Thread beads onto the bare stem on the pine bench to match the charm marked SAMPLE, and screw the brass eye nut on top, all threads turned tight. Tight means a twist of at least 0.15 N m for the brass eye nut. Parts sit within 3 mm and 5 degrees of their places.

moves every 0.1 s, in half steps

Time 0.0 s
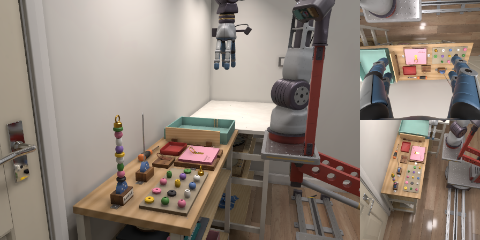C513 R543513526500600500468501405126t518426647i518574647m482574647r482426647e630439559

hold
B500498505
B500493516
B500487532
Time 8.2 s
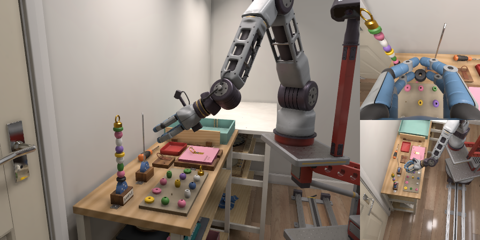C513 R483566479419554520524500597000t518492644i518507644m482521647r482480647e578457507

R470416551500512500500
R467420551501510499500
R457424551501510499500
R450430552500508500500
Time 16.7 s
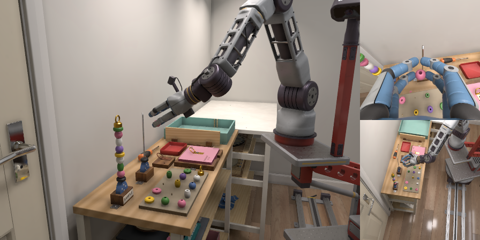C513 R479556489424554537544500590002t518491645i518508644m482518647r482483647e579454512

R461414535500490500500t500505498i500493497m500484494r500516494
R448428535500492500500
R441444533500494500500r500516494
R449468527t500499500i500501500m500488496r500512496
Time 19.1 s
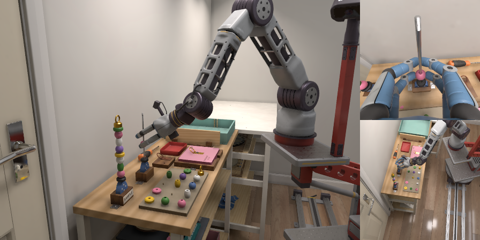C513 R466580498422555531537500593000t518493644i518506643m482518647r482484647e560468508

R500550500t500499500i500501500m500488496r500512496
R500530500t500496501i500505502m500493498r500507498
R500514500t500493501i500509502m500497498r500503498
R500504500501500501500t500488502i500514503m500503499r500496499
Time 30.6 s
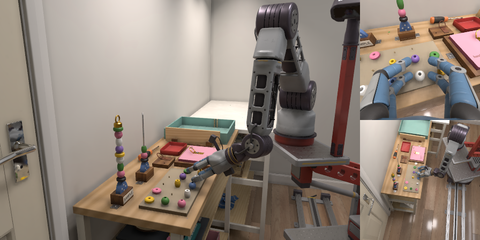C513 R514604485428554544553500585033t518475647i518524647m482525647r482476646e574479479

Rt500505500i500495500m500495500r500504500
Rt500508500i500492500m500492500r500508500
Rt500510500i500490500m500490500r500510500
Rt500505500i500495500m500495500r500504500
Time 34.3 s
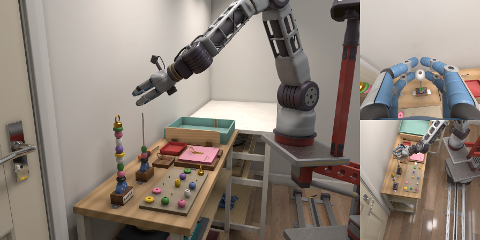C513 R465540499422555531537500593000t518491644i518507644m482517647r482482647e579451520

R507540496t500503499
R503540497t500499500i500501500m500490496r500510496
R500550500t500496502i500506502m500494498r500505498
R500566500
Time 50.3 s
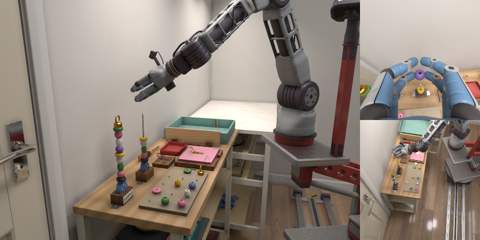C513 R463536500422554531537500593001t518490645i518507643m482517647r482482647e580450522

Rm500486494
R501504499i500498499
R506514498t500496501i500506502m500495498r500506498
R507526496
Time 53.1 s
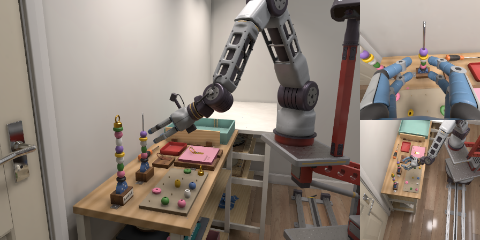C513 R482571489420554527532500595031t518477646i518523646m482524646r482476646e573459507

R553546434500482500500t500501500i500499500r500501500
R549548432500482500500t500503499i500496499m500496499r500504499
R549546432500482500500t500499500i500500501m500499500r500500501
R549546432499482499500i500501501
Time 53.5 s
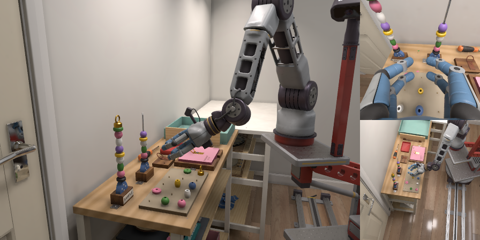C513 R493581474417554516519500598025t518479646i518520646m482521645r482480646e575464497

R549546432499480499500t500498501r500498501
R546544435500482500500m500501501
R542540441500484500500
R529530458500488500500
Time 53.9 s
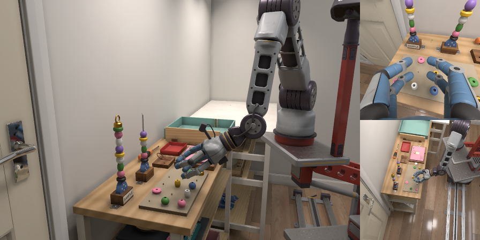C513 R502589461416554507508500600029t518477646i518522647m482522646r482478647e578469487

R518518476500492500500
R511508488499496499500
hold
hold
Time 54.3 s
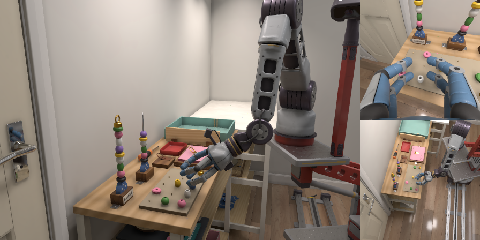C513 R506592456416554502503500600029t518477647i518522647m482523647r482478647e578471484

hold
hold
R497514500
R494530500
R493542501
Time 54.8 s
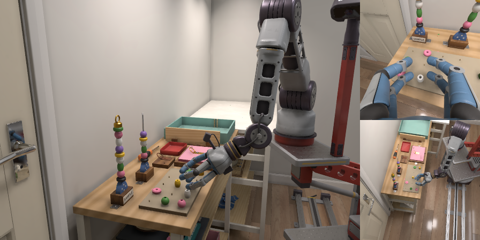C513 R505597456416555502503500600029t518477647i518522647m482523647r482478647e577473483

R496544501
R497540500
R499532499t500502500i500498500m500498500r500502500
R500518500t500505500i500495500m500494500r500505500
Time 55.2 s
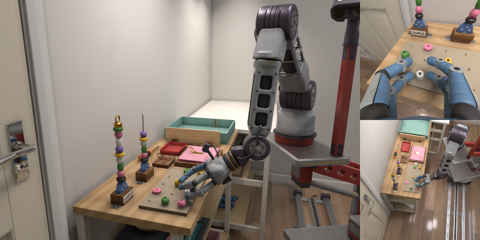C513 R504604456416555502503500600027t518478647i518522647m482522647r482478647e573480479

Rt500508500i500495500m500491500r500505500
R500500500501500501500t500505500i500494500m500495500r500505500
R500500500t500505500i500494500m500494500r500505500
Rt500504500i500495500m500499500r500501500
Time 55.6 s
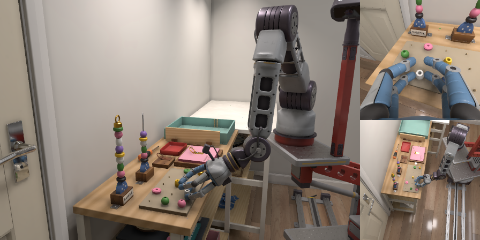C513 R504605456416554502503500600013t518486647i518515647m482516647r482483647e573481478

Rt500503499i500496498m500494498r500505498
Rt500505497i500493496m500489495r500510495
R500498500499500499500t500506497i500490495m500486494r500514495
R500486500r500513495
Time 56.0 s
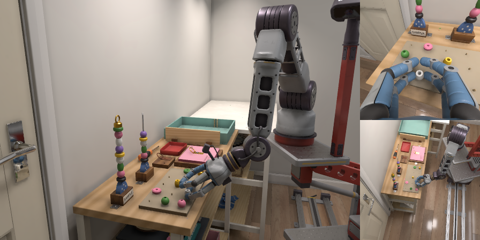C513 R504604456416554502503500600000t518492644i518506643m482514646r482484646e573480478

R499470501m500487495r500513495
R494450508500502500500i500498499
R486434520500506500500t500496502i500506503m500496499r500504499
R475420535500510500500
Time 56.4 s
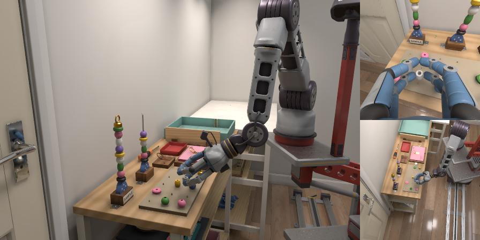C513 R502592459416554504505500600002t518490645i518508644m482515647r482483646e576472484

R468418545501512499500t500498501i500503501m500493498r500507498
R463416552501514499500t500503498i500495497m500488495r500512495
R463416552500514500500t500505498i500493497m500486495r500514495
R464416553500514500500t500504498
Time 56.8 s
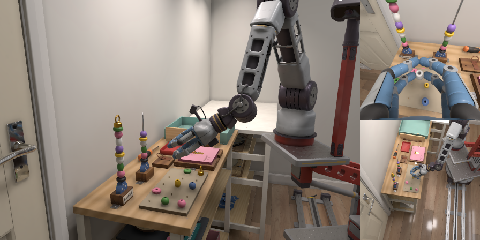C513 R494574470417555513515500599000t518492644i518506643m482514646r482483646e579461498

R464416553501516501500m500487495
R462416553501516501500t500499500i500502501m500491497r500509497
R460418552500514500500t500495501i500506502m500496498r500505498
R459418553500514500500
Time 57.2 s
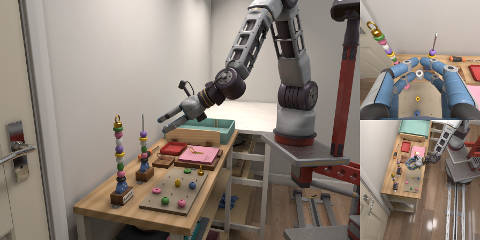C513 R486556482419555521526500597004t518489644i518509644m482515646r482483646e583453510

R453420553500514500500t500501500i500500499m500491497r500509497
R446426554500514500500t500505498i500493497m500486495r500514495
R440434553501512501500
R433444549501508501500m500487495
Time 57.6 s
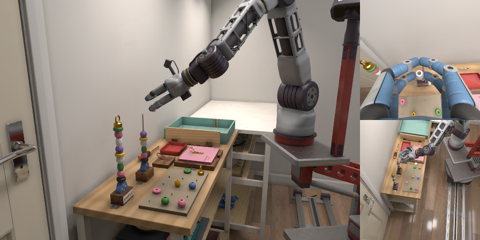C513 R476543492421555528534500594000t518492643i518506642m482514646r482483646e584449519

R432456544500506500500i500498499
R446472532t500496502i500506503m500496499r500505499
R463486519
R481494506t500498501i500503502m500494498r500507498
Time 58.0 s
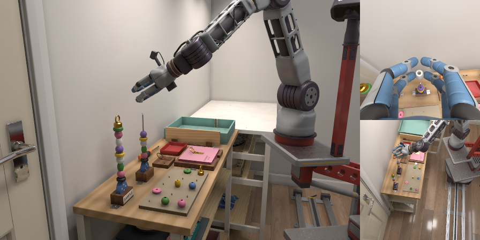C513 R464536499422555530536500593004t518489645i518509644m482515647r482483647e581450522

Rt500503499i500496498m500488495r500512495
R500500500t500505498i500493497m500487495r500514495
Ri500494497m500487495
hold
Rt500501500i500499500m500489496r500511496
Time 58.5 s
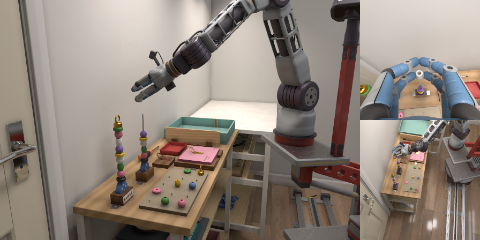C513 R463536500422555530536500593000t518492644i518506643m482514646r482484646e580450522

R503508497t500496502i500506503m500496499r500504499
R507520496i500506502
R510532496t500499500i500502500m500492497r500508497
R510538496t500504498i500494497m500487495r500514495
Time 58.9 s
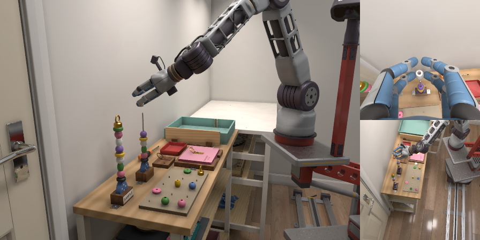C513 R465541499422555530536500593004t518490645i518510644m482514647r482483647e579451521

R506540498
R503536500m500487495
R500542500r500513495
R500550500t500501500i500499500m500489496r500511496
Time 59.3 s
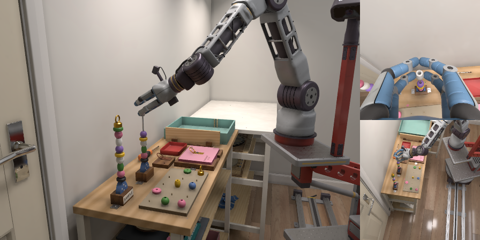C513 R465550499422555530536500593000t518492644i518506643m482514646r482484646e576453518

R500558500t500496501i500506502m500496498r500504498
R500558500i500505502m500494498r500505498
R500546500t500501500i500499500m500489496r500511496
R500530500t500504498i500494497m500487494r500514495
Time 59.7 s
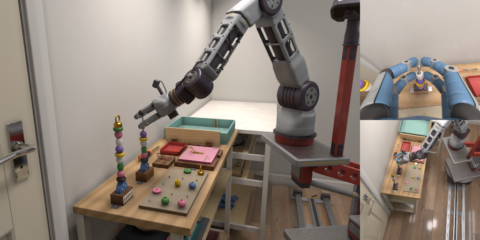C513 R466560499422555530536500593002t518490644i518508644m482514646r482483646e570458515

R500516500t500501499i500497498m500491496r500510496
R500506500501500501500t500492502i500508502m500500499r500501499
Rt500486503i500517504m500508501r500494500
Rt500487503i500516504m500510501r500493501
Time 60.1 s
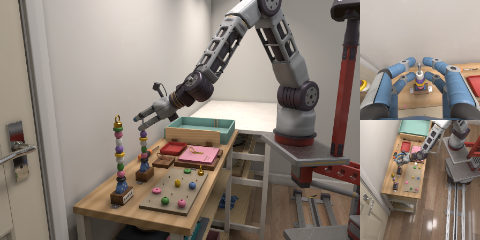C513 R465562499422554531536500593019t518481646i518516645m482518646r482481646e569459514

Rt500492501i500511502m500509501r500493501
Rm500505500r500496500
R501500499m500501500r500499500
R510500496
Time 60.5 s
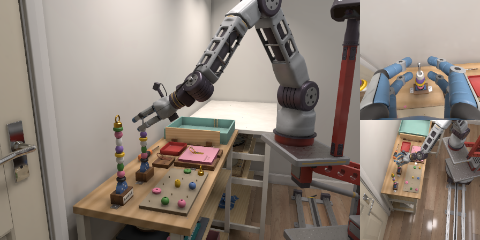C513 R466562499422554531536500593032t518476647i518524647m482524647r482476647e569459514

R522500491
R541500483
R557502474t500499500r500499500
R561514457499496499500
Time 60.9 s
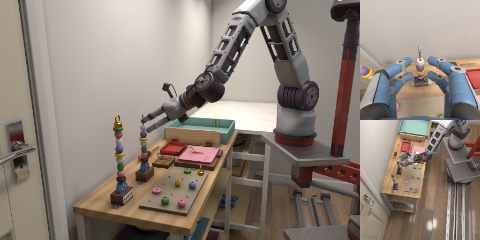C513 R475562494421554530536500593032t518476647i518524647m482524647r482476647e574457512

R554530441499490499500
R545540428500484500500
R538546423500482500500m500501500
R534548421500480500500
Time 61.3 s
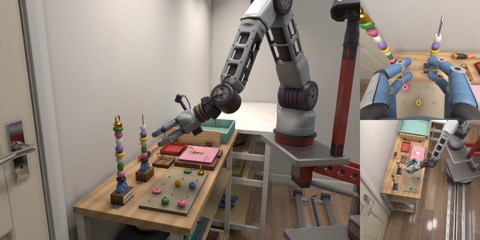C513 R485571478419554521525500597033t518475647i518524647m482524647r482475647e576459504

R534548421500480500500
R534548421500480500500
R534548421499480499500
R534548421499480499500
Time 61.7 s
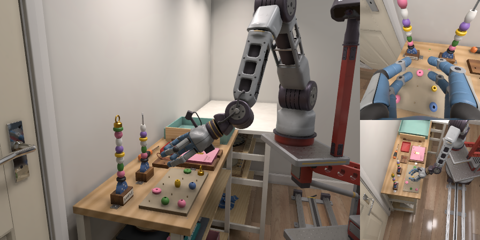C513 R492580463417554510512500599033t518475647i518524647m482525647r482475647e576465494

R534548421500480500500
R533546425500480500500
R531542432500482500500
R523532447499486499500
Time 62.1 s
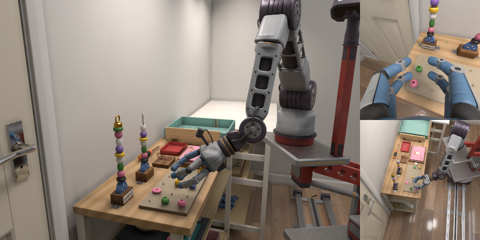C513 R499591445416554498497500600033t518475647i518524647m482525647r482475647e577472484

R516522464499490499500
R507510483
R503504495500498500500
hold
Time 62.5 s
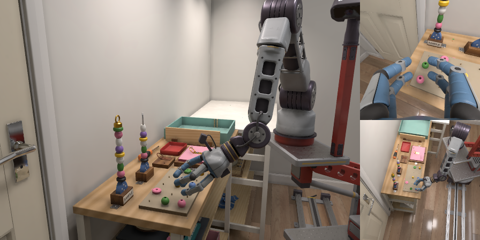C513 R501593442416555495494500600033t518475647i518524647m482525647r482475647e577474481

hold
R497514500
R496530498
R494542500
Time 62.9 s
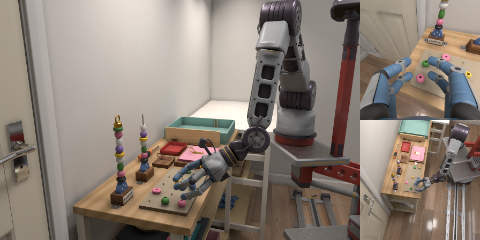C513 R500597442416555495494500600033t518475647i518524647m482525647r482475647e576477480

R497544500
R497540500
R500530500t500502500i500498500m500498500r500502500
R500518500t500506500i500494500m500494500r500505500
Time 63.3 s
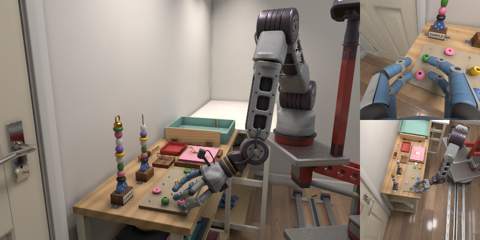C513 R500604442416555495494500600032t518476647i518524647m482525647r482475647e573483476

Rt500509500i500491500m500491500r500509500
R500500500501500501500t500510500i500493500m500489500r500511500
Rt500505500i500495500m500494500r500505500
Rt500501500m500497499r500503499
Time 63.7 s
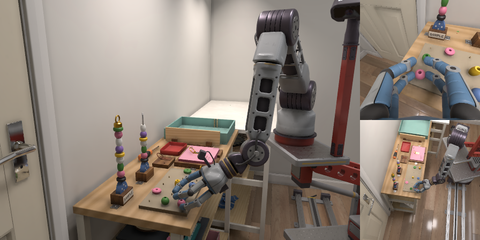C513 R500605442416554495494500600014t518486647i518516647m482518648r482482648e573484475

Rt500502499i500494498m500492497r500508497
R500500500499500499500t500506497i500490496m500487495r500513495
R500498500t500507496i500489495m500485494r500515494
R500488500
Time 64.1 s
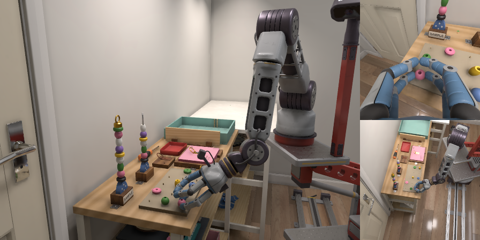C513 R500604442416555495494500600000t518491644i518506643m482517647r482482647e573483476

R500474503t500502499
R497452511500502500500t500499501i500502501m500490496r500510496
R490438522500506500500t500496502i500506502m500494498r500506498
R482430540500510500500t500497501i500504501m500492497r500508497
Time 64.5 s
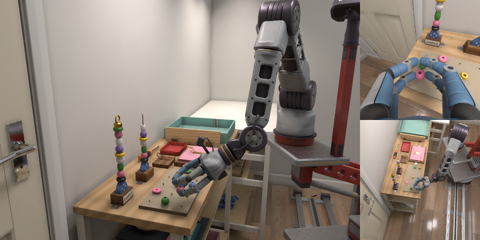C513 R499593445416555497496500600003t518489645i518508644m482517647r482482647e575476481

R474426555500514500500t500502499i500498499m500487495r500513495
R472424562500516500500t500505498i500494497m500485494r500515494
R474426564500516500500i500494498
R475428565500516500500i500497499r500514495
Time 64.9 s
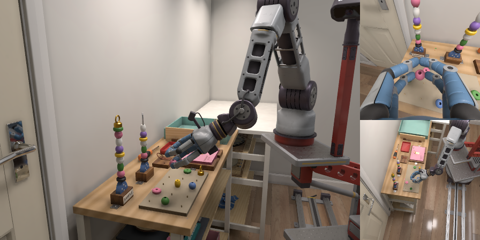C513 R494579457416555505506501600000t518492644i518506642m482517647r482482646e578465493

R472428565500516500500t500498501i500502501m500490497r500510497
R472426565501518499500t500495502i500506503m500495499r500506499
R474426564503518500500m500495498
R472426562501516501500t500501500i500499500m500490496r500511496
